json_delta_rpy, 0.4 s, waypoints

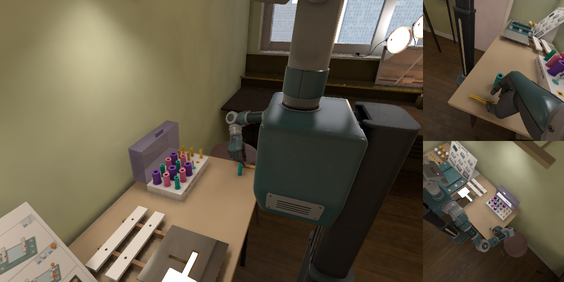R 245 -475 38, -39 2 -92, 4 100 1, 10, tips 15 29 125, 16 65 126, 7 44 74, -10 40 66, -21 39 60. Base. Camera 66 455 687, 31 -81 -49, -94 -35 -1

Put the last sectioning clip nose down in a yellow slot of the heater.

{"arm": {"position": {"x": -15.3, "y": -2.9, "z": -5.3}, "rotation": {"roll": -0.1, "pitch": 7.1, "yaw": 0.1}, "thumb": {"thumb_x": 0.1, "thumb_y": -0.1, "thumb_z": 0.0}, "index": {"index_x": -0.1, "index_y": 0.0, "index_z": 0.0}, "middle": {"middle_x": 0.0, "middle_y": 0.1, "middle_z": 0.0}, "ring": {"ring_x": -0.1, "ring_y": 0.3, "ring_z": 0.1}, "little": {"little_x": 0.1, "little_y": -0.3, "little_z": -0.3}}, "base": {"forward": -0.2, "left": -0.1, "turn_left": 0.0}}
